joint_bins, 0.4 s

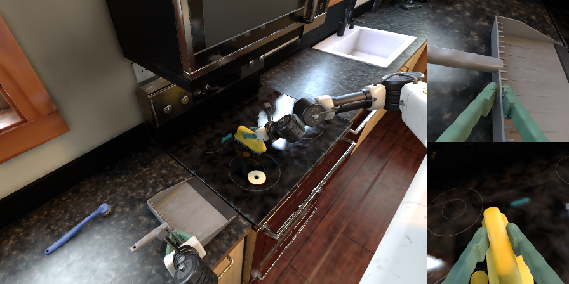R joints 85 59 -83 112 -32 -57 -62, 666 -383 79, 78 -13 -62, -16 -99 0, 26. L joints 60 39 -76 122 0 -69 -102, 552 116 32, 75 -22 -63, -18 -98 13, 2. Torso joints 513. Camera 197 243 759, 54 -49 -68, -70 -71 -5

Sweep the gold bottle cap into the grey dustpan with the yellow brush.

128 112 127 129 125 121 127 0 128 128 127 127 129 129 128 1 128
